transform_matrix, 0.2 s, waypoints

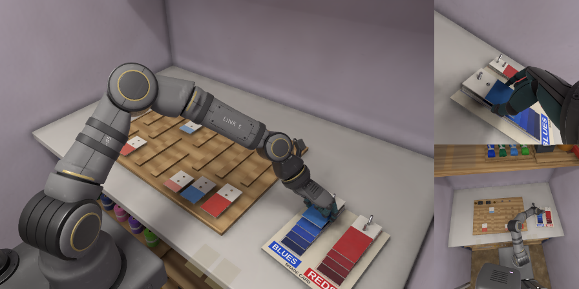R 506 -284 40, 26 -4 -96, -10 -99 1, 33, tips 13 8 104, 13 69 105, 6 38 53. Base. Camera -24 -442 651, 58 53 -62, 65 -76 -4
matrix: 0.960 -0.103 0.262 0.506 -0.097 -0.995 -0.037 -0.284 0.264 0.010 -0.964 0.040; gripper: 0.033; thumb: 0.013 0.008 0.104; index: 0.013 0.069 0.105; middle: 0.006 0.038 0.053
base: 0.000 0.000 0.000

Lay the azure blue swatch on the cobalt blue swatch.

matrix: 0.960 -0.103 0.262 0.506 -0.097 -0.995 -0.037 -0.283 0.264 0.010 -0.964 0.031; gripper: 0.018; thumb: 0.014 0.024 0.103; index: 0.014 0.055 0.104
